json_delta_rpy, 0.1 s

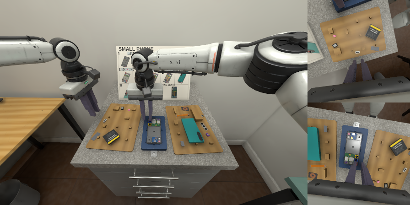R 501 30 39, 0 -1 -100, 1 100 -1, 17. L 509 267 67, 1 0 -100, -98 18 -1, 17. Base. Head 0 40. Camera 155 0 418, 76 0 -64, 0 -100 0

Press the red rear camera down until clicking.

{"right": {"position": {"x": -0.4, "y": -0.2, "z": -5.0}}}
